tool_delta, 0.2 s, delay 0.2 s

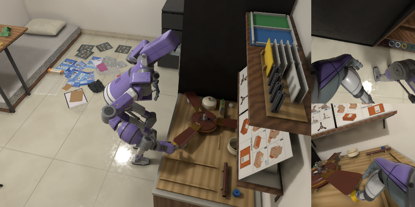R 98 1299 925, 40 67 62, 85 -2 -52, 24, tips 15 20 124, 15 74 125, 7 44 74, -10 40 66. L -58 1661 1751, -59 61 -54, -65 -75 -13, 96, tips 15 12 123, 21 -106 124, 4 -106 125, -13 -107 122. Base. Camera 2181, -1 71 71, 100 1 0

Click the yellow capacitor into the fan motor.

R477481528482505518501t500500500i500500500r500499500 L500500500
